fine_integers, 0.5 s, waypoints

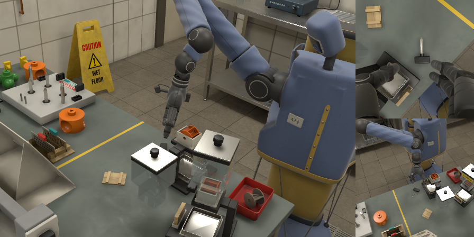R 529 -435 125, 18 -9 -98, -88 -45 -12, 70, tips 0 -47 176, 15 46 178, -15 46 178. Base. Camera 1635 218 975, -74 -41 -53, -53 85 8
52851,-43511,12547,-26405,16309,-3108,7027,0,-4699,17645,1517,4572,17796,-1517,4584,17835,0,0,0

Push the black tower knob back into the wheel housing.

51953,-45134,6831,-27896,14689,9,7035,0,-4722,17647,1517,4568,17799,-1517,4619,17839,-11,-2,-1
